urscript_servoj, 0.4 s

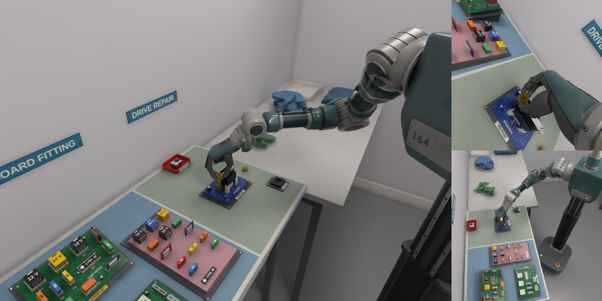R joints -30 40 23 110 33 -55 20, 372 -449 102, 0 0 -100, 94 -33 0, 18, tips 16 31 124, 24 64 126, 6 64 125, -10 42 56, -22 42 51. Torso joints 890. Base. Camera 542 304 681, -21 -82 -53, -97 24 1
servoj([-0.5161, 0.7009, 0.4030, 1.9222, 0.5790, -0.9646, 0.3426])
rq_move(207)
set_thumb([0.016, 0.031, 0.124])
set_index([0.024, 0.064, 0.126])
set_middle([0.006, 0.064, 0.125])
set_ring([-0.010, 0.042, 0.056])
set_little([-0.022, 0.042, 0.051])
set_torso([0.890])
set_base([0.000, 0.000, 0.0000])

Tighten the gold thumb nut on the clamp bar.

servoj([-0.1720, 0.3455, 0.3360, 1.9382, -0.1847, -1.5465, 1.0253])
rq_move(247)
set_thumb([0.017, 0.050, 0.118])
set_index([0.022, 0.055, 0.122])
set_middle([0.006, 0.058, 0.123])
set_ring([-0.010, 0.043, 0.055])
set_base([0.000, 0.000, 0.0005])
